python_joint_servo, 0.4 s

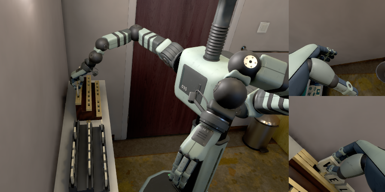R joints 144 84 29 103 49 19 -58, 477 -487 187, 3 0 -100, 94 -34 3, 3, tips 13 29 104, 20 46 105, 6 45 106, -8 34 49. L joints 164 54 46 111 79 -9 -27, 461 341 434, 0 0 -100, -96 -29 0, 81, tips 13 10 103, 18 -89 104, 3 -89 105, -11 -90 102. Torso joints 801. Base. Camera 767 573 862, -48 -68 -55, -85 52 10
right.servo_j([2.507, 1.472, 0.503, 1.800, 0.850, 0.337, -1.020])
right.gripper.move(0.003)
right.move_thumb(0.013, 0.029, 0.104)
right.move_index(0.020, 0.046, 0.105)
right.move_middle(0.006, 0.045, 0.106)
right.move_ring(-0.008, 0.034, 0.049)
left.servo_j([2.858, 0.946, 0.805, 1.932, 1.386, -0.161, -0.477])
left.gripper.move(0.081)
left.move_thumb(0.013, 0.010, 0.103)
left.move_index(0.018, -0.089, 0.104)
left.move_middle(0.003, -0.089, 0.105)
left.move_ring(-0.011, -0.090, 0.102)
torso.move(0.801)
base.move(0.000, 0.000, 0.000)

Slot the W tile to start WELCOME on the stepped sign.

right.servo_j([2.510, 1.490, 0.501, 1.803, 0.835, 0.335, -1.059])
right.gripper.move(0.000)
right.move_thumb(0.014, 0.041, 0.100)
right.move_index(0.019, 0.041, 0.103)
right.move_middle(0.005, 0.039, 0.102)
right.move_ring(-0.008, 0.036, 0.047)
left.servo_j([2.859, 0.946, 0.806, 1.934, 1.387, -0.161, -0.476])
